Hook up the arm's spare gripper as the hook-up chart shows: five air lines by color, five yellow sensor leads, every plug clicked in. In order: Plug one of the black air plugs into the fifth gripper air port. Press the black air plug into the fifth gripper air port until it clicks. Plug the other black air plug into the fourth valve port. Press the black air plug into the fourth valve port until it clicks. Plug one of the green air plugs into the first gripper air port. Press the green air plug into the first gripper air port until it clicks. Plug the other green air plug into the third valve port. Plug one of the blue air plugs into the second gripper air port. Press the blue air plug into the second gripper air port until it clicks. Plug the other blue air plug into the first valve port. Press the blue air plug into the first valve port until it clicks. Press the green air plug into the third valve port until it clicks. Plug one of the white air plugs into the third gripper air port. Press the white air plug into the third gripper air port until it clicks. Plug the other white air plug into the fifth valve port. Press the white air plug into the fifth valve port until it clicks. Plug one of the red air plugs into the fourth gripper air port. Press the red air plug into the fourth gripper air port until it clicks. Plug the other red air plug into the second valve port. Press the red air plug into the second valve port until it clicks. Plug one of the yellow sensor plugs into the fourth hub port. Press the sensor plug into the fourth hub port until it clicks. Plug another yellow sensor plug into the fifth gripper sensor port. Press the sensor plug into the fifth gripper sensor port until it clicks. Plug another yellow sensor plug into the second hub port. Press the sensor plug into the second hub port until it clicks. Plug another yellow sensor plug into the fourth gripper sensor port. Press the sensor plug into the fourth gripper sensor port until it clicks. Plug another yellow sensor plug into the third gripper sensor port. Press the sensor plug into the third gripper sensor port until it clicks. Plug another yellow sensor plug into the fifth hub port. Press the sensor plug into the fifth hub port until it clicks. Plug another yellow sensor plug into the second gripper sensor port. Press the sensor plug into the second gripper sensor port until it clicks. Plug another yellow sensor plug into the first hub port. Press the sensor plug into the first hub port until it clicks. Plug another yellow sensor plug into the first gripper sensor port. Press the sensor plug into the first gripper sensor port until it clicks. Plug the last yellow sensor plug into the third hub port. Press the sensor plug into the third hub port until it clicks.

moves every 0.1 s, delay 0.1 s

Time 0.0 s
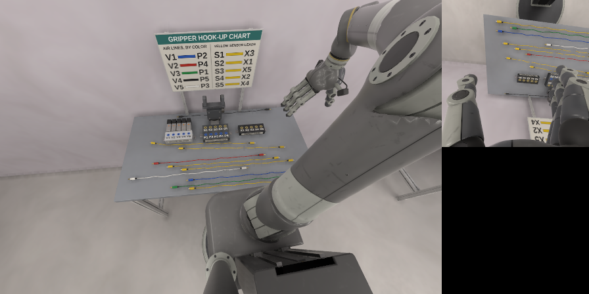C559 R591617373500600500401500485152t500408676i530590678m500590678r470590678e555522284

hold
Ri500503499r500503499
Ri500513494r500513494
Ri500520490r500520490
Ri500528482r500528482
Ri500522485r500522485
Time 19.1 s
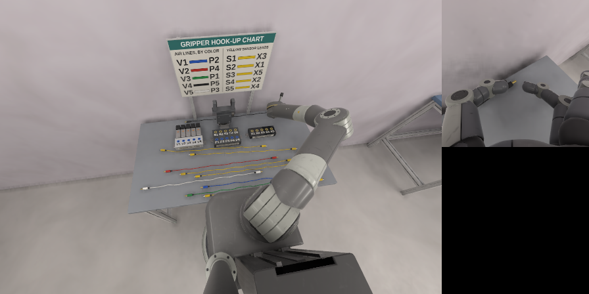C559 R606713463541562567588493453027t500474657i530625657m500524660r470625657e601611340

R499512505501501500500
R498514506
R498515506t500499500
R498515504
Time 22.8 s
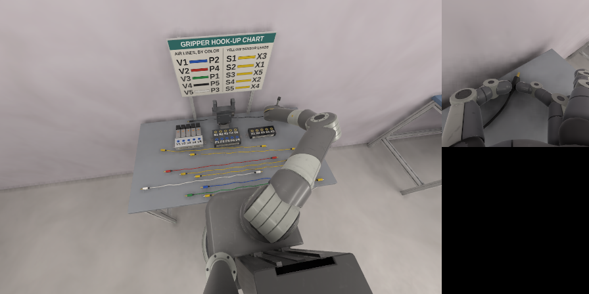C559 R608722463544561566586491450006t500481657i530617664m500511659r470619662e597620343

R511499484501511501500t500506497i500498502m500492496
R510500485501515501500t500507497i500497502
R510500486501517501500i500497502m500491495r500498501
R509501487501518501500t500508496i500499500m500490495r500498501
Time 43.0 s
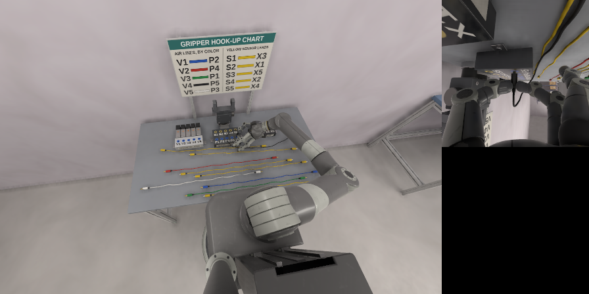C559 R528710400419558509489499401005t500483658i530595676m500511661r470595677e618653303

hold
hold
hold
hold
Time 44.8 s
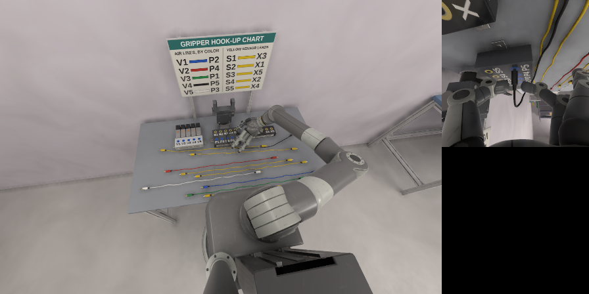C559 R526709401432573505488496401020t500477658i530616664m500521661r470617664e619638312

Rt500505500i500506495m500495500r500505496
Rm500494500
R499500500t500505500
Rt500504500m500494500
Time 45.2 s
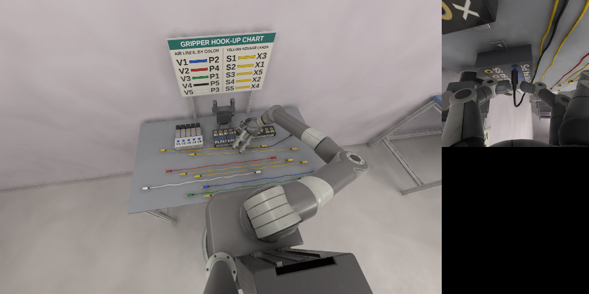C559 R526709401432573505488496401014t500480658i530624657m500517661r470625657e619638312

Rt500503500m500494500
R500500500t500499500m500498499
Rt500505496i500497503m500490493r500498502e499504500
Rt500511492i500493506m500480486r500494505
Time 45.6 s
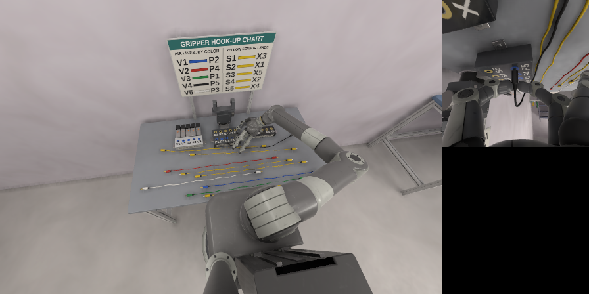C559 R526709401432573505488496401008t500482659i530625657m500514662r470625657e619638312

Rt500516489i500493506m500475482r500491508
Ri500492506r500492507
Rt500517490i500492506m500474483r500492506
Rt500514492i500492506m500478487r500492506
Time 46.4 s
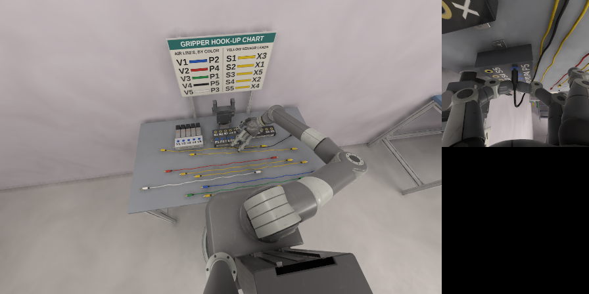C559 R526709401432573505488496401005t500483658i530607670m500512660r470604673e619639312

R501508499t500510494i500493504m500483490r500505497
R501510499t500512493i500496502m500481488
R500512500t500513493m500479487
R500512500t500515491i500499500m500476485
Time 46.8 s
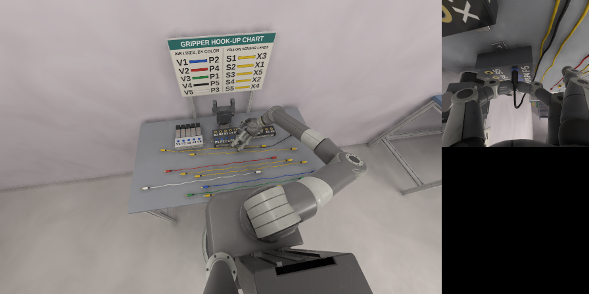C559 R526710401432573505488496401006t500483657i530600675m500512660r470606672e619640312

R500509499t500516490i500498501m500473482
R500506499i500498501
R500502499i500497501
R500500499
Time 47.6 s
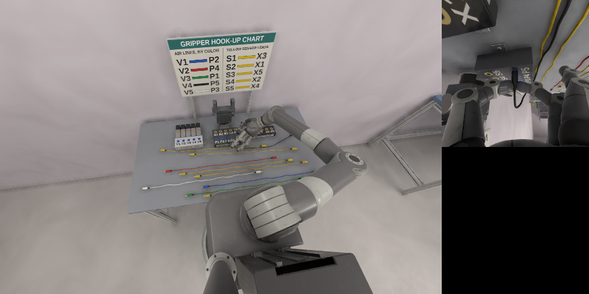C559 R526710400432573505488496401005t500483657i530595676m500512660r470607671e619639312

Rt500507496i500495502m500487493
Ri500498501r500499500
Ri500502499r500499500
Rt500504498i500501499m500493497
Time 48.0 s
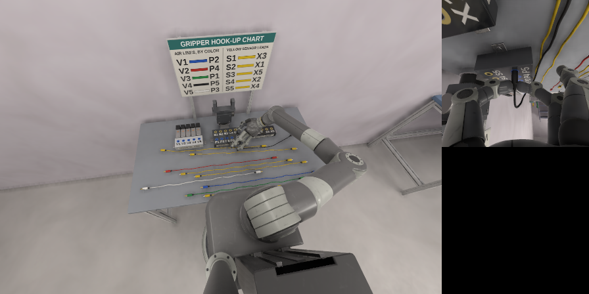C559 R526710400432573505488496401005t500483658i530591678m500512660r470605672e619639312

Rt500501500i500499500m500499500r500501500
Rt500498500m500501500r500501500
Rt500497500m500503500
Rt500496499m500504499
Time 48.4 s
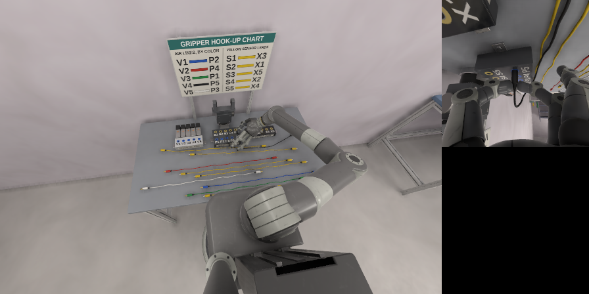C559 R526710401432573505488496401008t500482658i530591677m500513661r470606671e619639312

Rt500492499i500510496m500509499r500505497
Rt500494500i500517491r500509494
Ri500521489
Ri500516490r500507494
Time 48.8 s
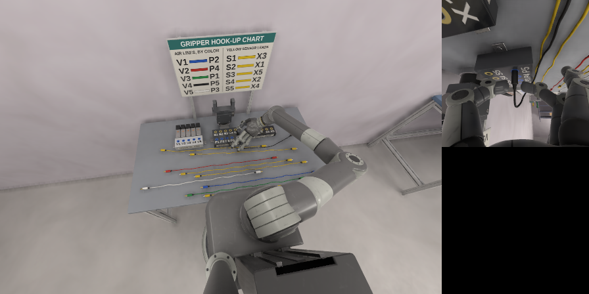C559 R526710401432573505488496401022t500476657i530602672m500521660r470612668e619639312

Ri500514491r500505496
R501500500i500512491r500505496
R502499500t500501500i500509493
R504497499t500501500i500506495r500505496
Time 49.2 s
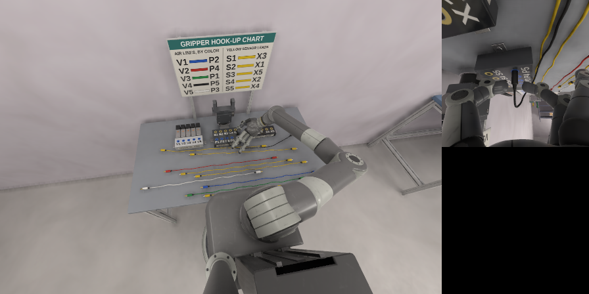C559 R527710401432573505488496401025t500475658i530620661m500523660r470615666e619639312

R507494499r500505496
R511491499i500502498r500505496
R516487499r500505496e505495492
R519480498r500505495e506492491
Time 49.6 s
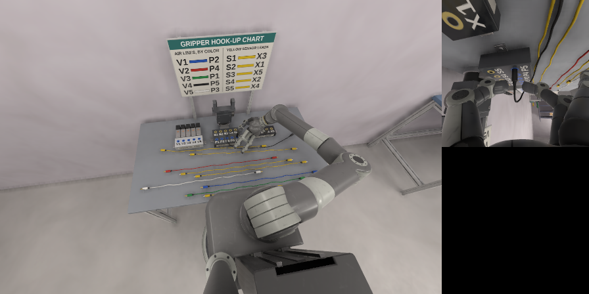C559 R531707400432573505488496401024t500475658i530624657m500523660r470619662e620637310

R520474498r500505495e507485492
R518467499e507480493
R515460499e506477495
R511459499e505476496
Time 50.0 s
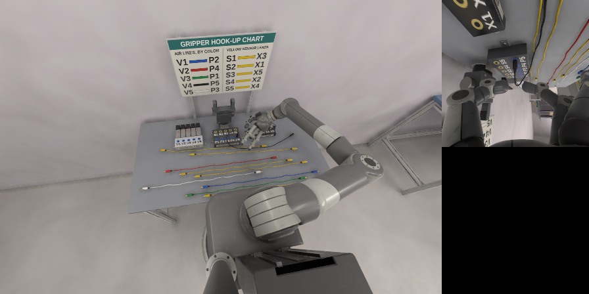C559 R539694400432573505488496401024t500475658i530624657m500523660r470620661e623632306

R506461499e503477499
R503468500e502481499
R501478500
R500487501
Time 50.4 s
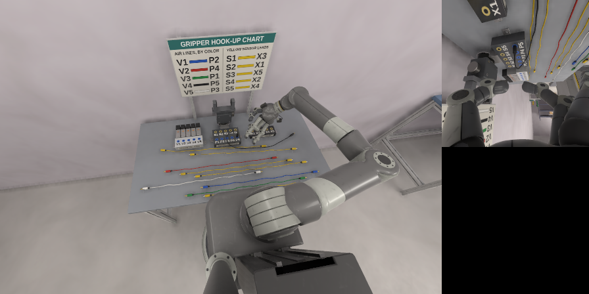C559 R542678399432573505488496401024t500475658i530624657m500523660r470620661e625621304

R500495500
hold
hold
B499500500
B490500500
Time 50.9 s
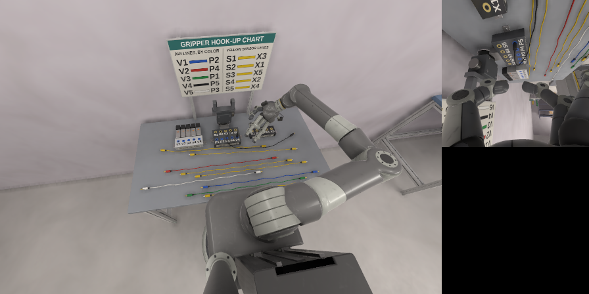C559 R542676399432573505488496401024t500475658i530624657m500523660r470620661e625619304

B475500500
B464500500
B462500500
B470500500
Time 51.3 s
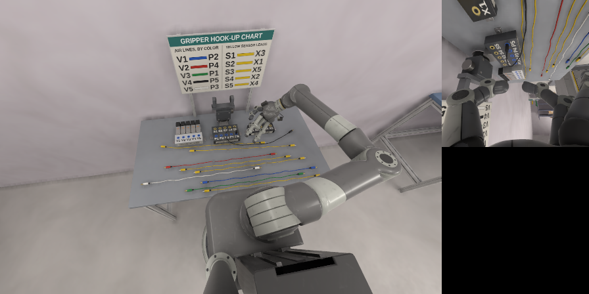C559 R542676399432573505489496401024t500475658i530624657m500523660r470620661e626619301

B486500500
hold
hold
R503500501500499498500 B500500500
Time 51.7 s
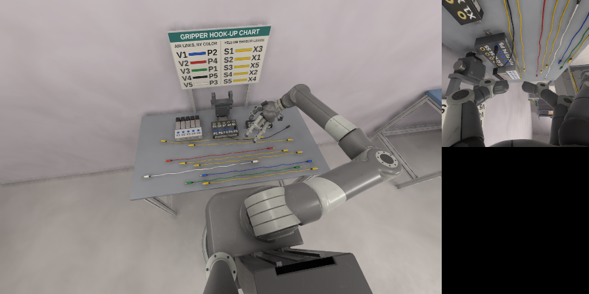C559 R542676399432573505488496401024t500475658i530624657m500523660r470620661e626619304

R508500501501498495500
R513502505502496492500
R517504508502495489500
R522504509502493486500
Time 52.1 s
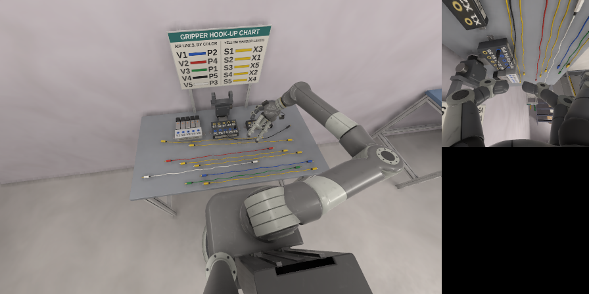C559 R545676401437578504491498400024t500475658i530624657m500523660r470620661e625616306

R526503510503492484500e493480513
R526504511504492483500e493482512
R526504511503492483500e492483513
R527504510503493483500
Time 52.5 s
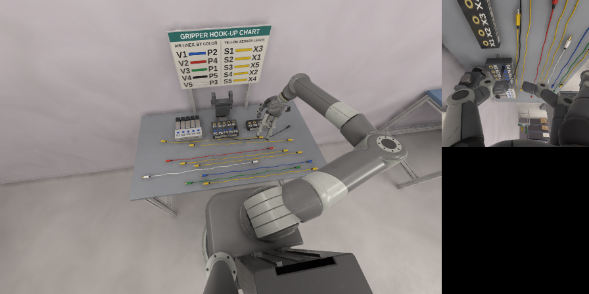C559 R557679405456590502504504400024t500475658i530624657m500523660r470620661e622608312

R526505510503493482500
R526505510504492482500
R526505510504492483500e493489509
R527505510503492483500e494491507
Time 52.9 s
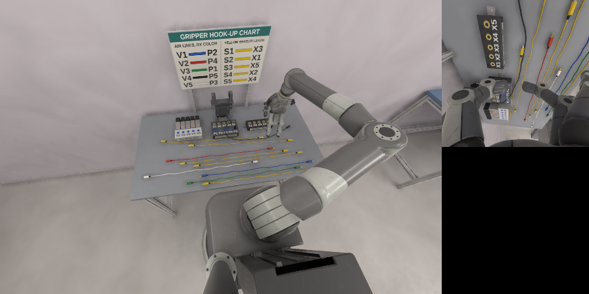C559 R569681410481598503517506402024t500475658i530624657m500523660r470620661e618600316

R527505510503492483500e494492507
R526505510504492482500e494492507
R526506509504493482500e495494506
R525506509504493483500e496496505
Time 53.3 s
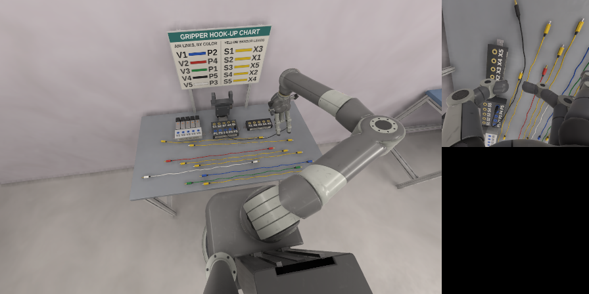C559 R582683414506600507531505405024t500475658i530624657m500523660r470620661e616597320

R526506510503492483500e496498505
R526506510503492483500e496498505
R526507509504492483500e498500503
R526508509504492483500e499504503
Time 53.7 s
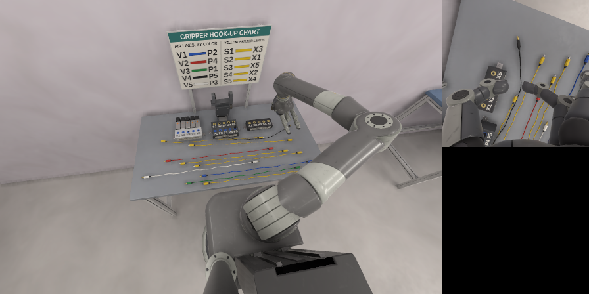C559 R595686419529595514543500410024t500475658i530624657m500523660r470620661e614596322

R525511509504493484500e499507504
R523517508503494485500e500511503
R522523507503494487500
R521531507503495490500
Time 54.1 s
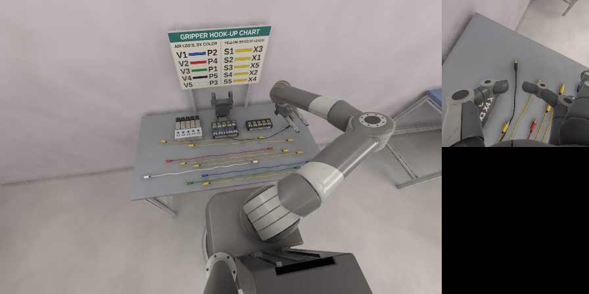C559 R605690423547585522551494414024t500475658i530624657m500523660r470620661e613600324

R519536506502496492500e501526504
R516538505502496493500e500529505
R514536505502497494500e498525505
R511529503502498495500e498521504
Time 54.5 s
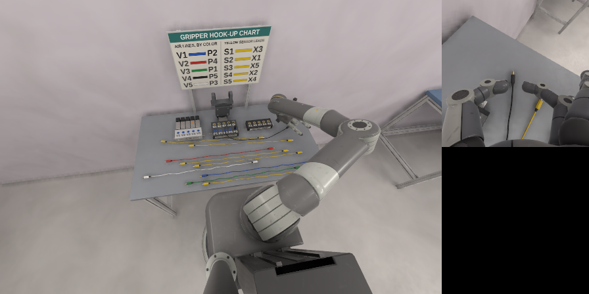C559 R616705427558576528556487418024t500475658i530624657m500523660r470620661e613610326

R507520502502498497500
R503510501501499499500
R500505499
hold
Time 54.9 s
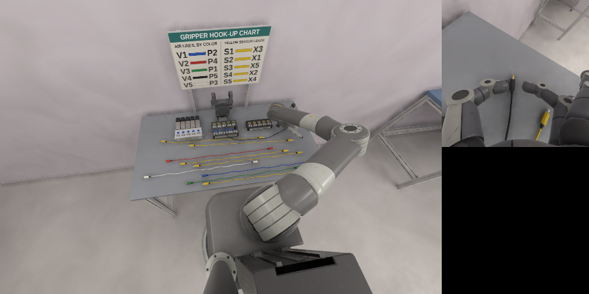C559 R619714428561573531557486419024t500475658i530624657m500523660r470620661e612616328

hold
hold
R500500500
R500501500
R500504500
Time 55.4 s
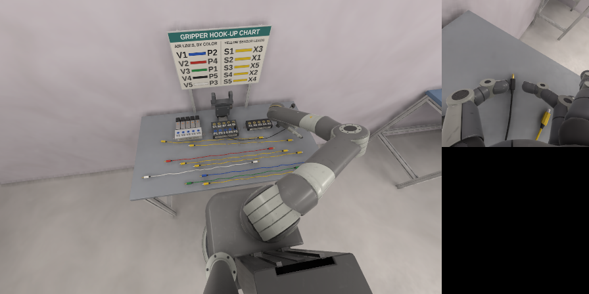C559 R619714428561573531557486419024t500475658i530624657m500523660r470620661e612616328

R500508499
R500512499
R500514499
R500515499501500499500e498511502
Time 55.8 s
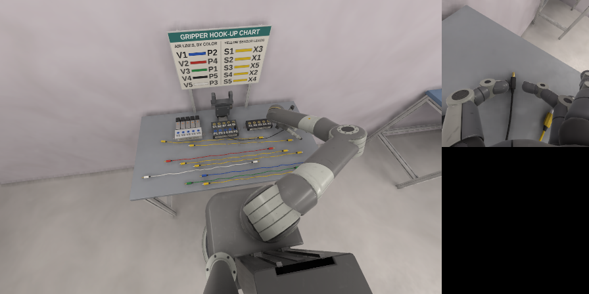C559 R619719428561573531557486419024t500475658i530624657m500523660r470620661e612618328

R500514499e498512502
R500511499500500500500e499510501
R500507500
R500504500
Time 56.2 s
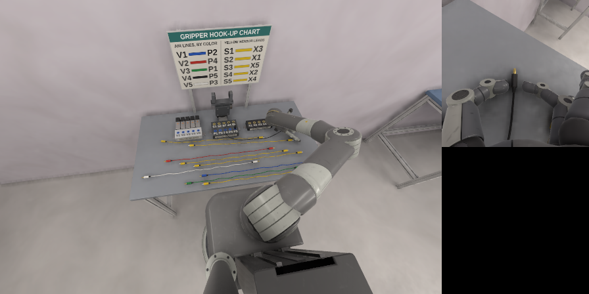C559 R619724427562572531557486419024t500475657i530624657m500523660r470620661e611622329

R500502500
hold
Rt500499501
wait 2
Rt500504501m500495500
hold
Rr500505496
Rt500503500m500495500
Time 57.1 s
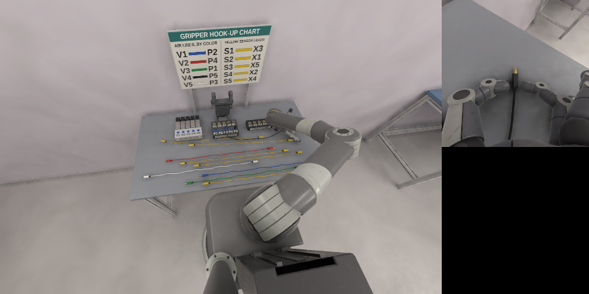C559 R619724428562572532557486419018t500478657i530624657m500520660r470620661e611623329

Rt500503500m500495500
Rm500495500
Rt500503500m500495500
Rt500503500m500495500
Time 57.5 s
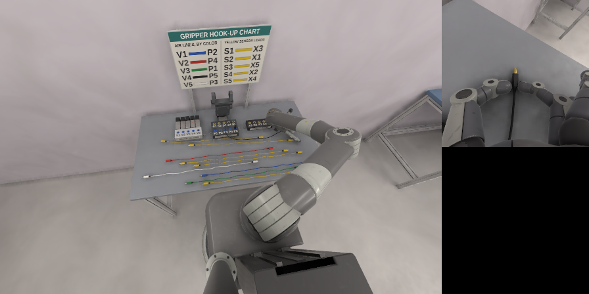C559 R619724428562572532557486419009t500481657i530624657m500514660r470623659e611623329

Rt500504500m500500501
Rt500502499i500499501m500495497r500501499
Rt500508495i500496504m500485490r500498502
Rt500513491i500493506m500475483r500494505
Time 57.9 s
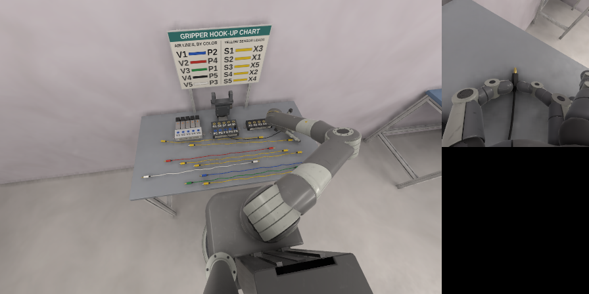C559 R619724428562572531557486419006t500483658i530624657m500513661r470623659e611623329

Rt500515490i500492506m500474481r500491507
Rt500516490i500492506m500473481r500491507
Ri500492506r500492506
Rt500517489i500492505r500492506
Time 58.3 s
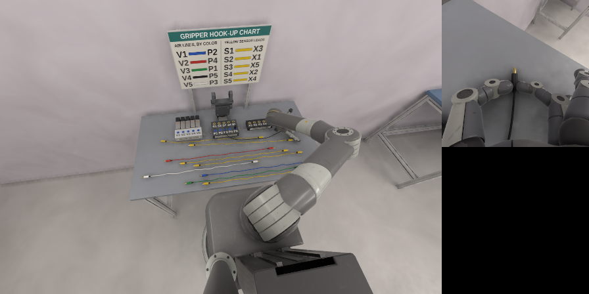C559 R620724427562572531557485419005t500483658i530616664m500512660r470617664e611623329

R500501501i500492505
R500498501i500492505r500493505
R498494500i500492505
R496488497501500502500i500492505
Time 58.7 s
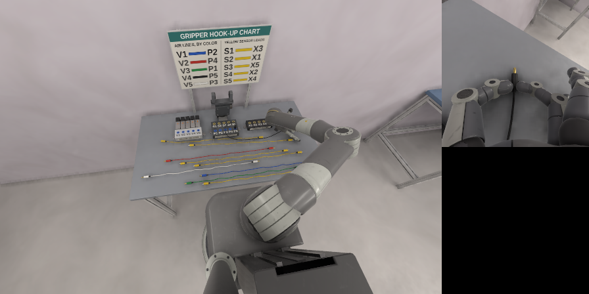C559 R620723427562572530557485419005t500483658i530607670m500512660r470613667e611622329

R492483492501501503500i500491504
R487478485500502504500e509483490
R479477478499503505500t500515490i500495502m500475483
R474475473499503507500t500517489m500473481e509476486
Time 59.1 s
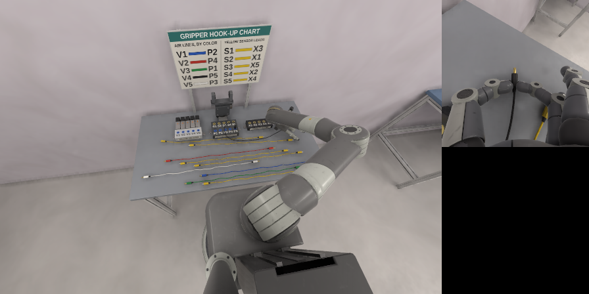C559 R616717423560575530557487419005t500483658i530596675m500512660r470606672e613616326

R470476469498503508500e508476486
R469476467497504509500e506476487
R469476467497504509500e506475485
R468475467498504509500e504474486
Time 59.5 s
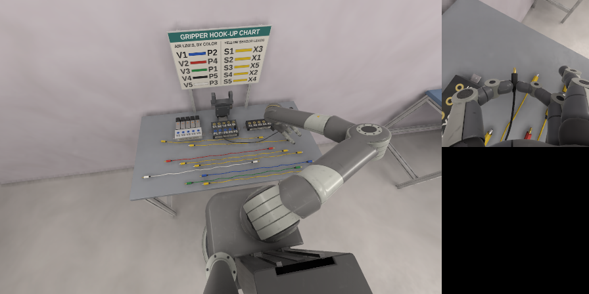C559 R603706410552582526554492416005t500483658i530595676m500511660r470606672e617606319

R468475467498504509500e502474487
R468476467497504508500e501474487
R468476467497504509500e500474486
R469476467497504509500e500475485
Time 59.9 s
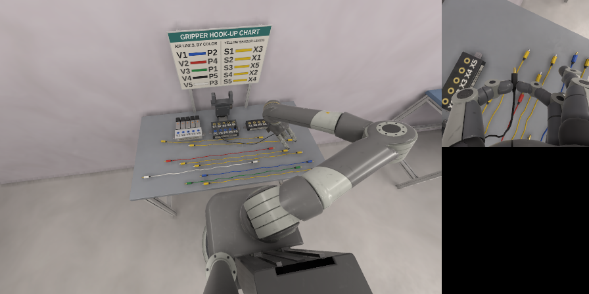C559 R588695395542588522550497413005t500483658i530595676m500511660r470606672e619594312

R468475467497504509500e499477486
R467476467497504509500e499477485
R466478469497504510500e497480487
R463481474497504510500e497484491
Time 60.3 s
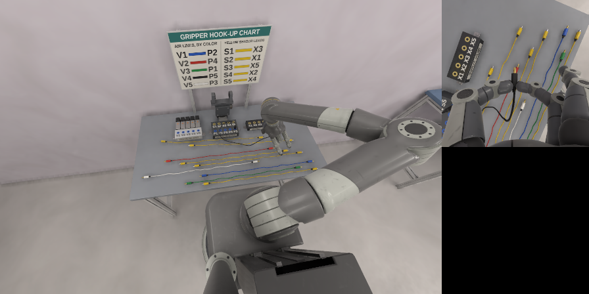C559 R574685380531593517545501411005t500483658i530594676m500511660r470606672e619584305

R460485480497505511500e496490498
R455489486496505513500e497496504
R452492491496505514500e497501510
R450494494497506515500e497506513
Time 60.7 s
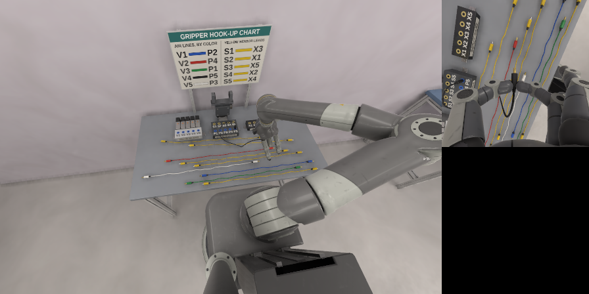C559 R556678370516598512538505408005t500483658i530594676m500511660r470606672e618578303

R449495496497506515500e497510515
R448496496497505515500e497512517
R448496496497505515500e498514517
R449496496497506515500e498517517
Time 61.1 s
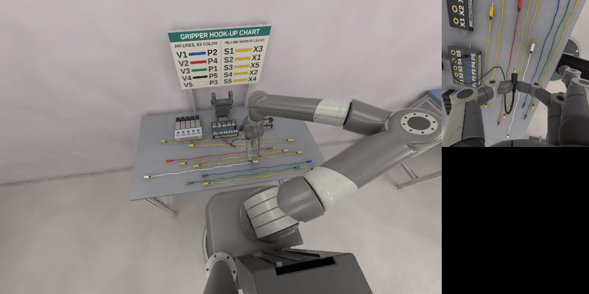C559 R533676367496600507528508404005t500483658i530594676m500511660r470606672e616581310

R449497497497506515500e497520518
R451498501497505515500e496522519
R453501509497505515500e494524522
R456505517498505514500e493528524
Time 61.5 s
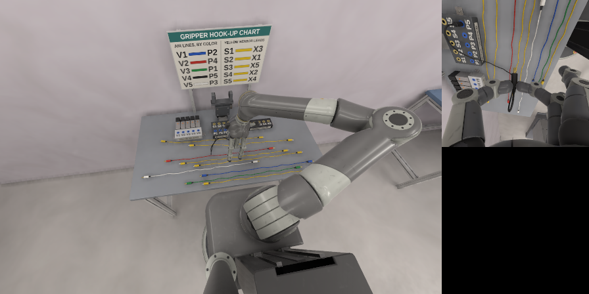C559 R511674366476597503518508402005t500483658i530594676m500511660r470606672e614588319

R459508525498505513500e489533527
R461510531498505512500e489536526
R462512535498505512500e487538525
R463513536499505512500e485538523
